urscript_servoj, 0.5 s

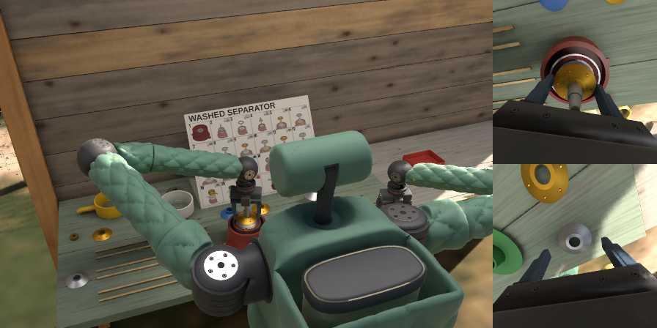R joints 85 95 -102 127 -100 76 -129, 490 -551 53, 0 1 -100, -30 -95 -1, 97. L joints 104 29 -113 120 92 -70 66, 609 0 120, 0 0 -100, -38 -92 0, 77. Torso joints 629. Base. Camera -657 407 1199, 80 -26 -54, -32 -95 -2
servoj([1.4760, 1.6579, -1.7739, 2.2204, -1.7518, 1.3206, -2.2535]) # right
rq_move(31) # right
servoj([1.8136, 0.5006, -1.9744, 2.0929, 1.6121, -1.2158, 1.1486]) # left
rq_move(77) # left
set_torso([0.629])
set_base([0.000, 0.000, 0.0000])

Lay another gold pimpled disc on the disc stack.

servoj([1.4749, 1.6573, -1.7752, 2.2199, -1.7530, 1.3188, -2.2532]) # right
servoj([1.7991, 0.4987, -1.9797, 2.0904, 1.5938, -1.2104, 1.1536]) # left
rq_move(101) # left
set_torso([0.630])
set_base([0.000, 0.000, -0.0004])
